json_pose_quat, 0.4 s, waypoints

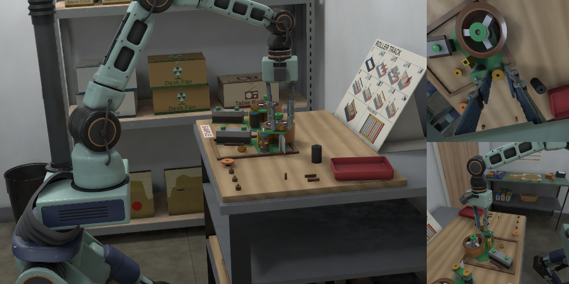R 536 132 108, 1 0 -100, 97 -23 1, 32. Base. Camera 160 -1558 614, 10 95 -31, 99 -12 -5
{"arm": {"position": [0.536, 0.132, 0.108], "rotation": [0.002, 0.784, 0.620, 0.002], "gripper": 0.032}, "base": [0.000, 0.000, 0.000]}

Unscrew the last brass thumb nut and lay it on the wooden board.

{"arm": {"position": [0.536, 0.132, 0.109], "rotation": [0.000, 0.967, 0.256, 0.004]}}
